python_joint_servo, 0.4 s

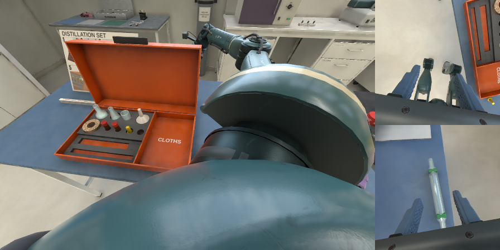R joints 76 74 -76 44 -64 67 107, 509 -654 100, 54 19 -82, 53 -83 16, 54. L joints 126 34 -89 109 -60 99 -103, 360 104 313, 9 1 -100, 0 -100 -1, 60. Torso joints 378. Base. Head -55 50. Camera 73 -63 451, 37 -53 -77, -82 -57 0
right.servo_j([1.331, 1.299, -1.327, 0.763, -1.120, 1.165, 1.866])
right.gripper.move(0.054)
left.servo_j([2.202, 0.597, -1.559, 1.907, -1.041, 1.722, -1.794])
left.gripper.move(0.060)
torso.move(0.378)
base.move(0.000, 0.000, 0.000)
head.move(-0.959, 0.872)

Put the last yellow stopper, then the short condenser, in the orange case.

right.servo_j([1.324, 1.287, -1.332, 0.761, -1.129, 1.155, 1.872])
right.gripper.move(0.052)
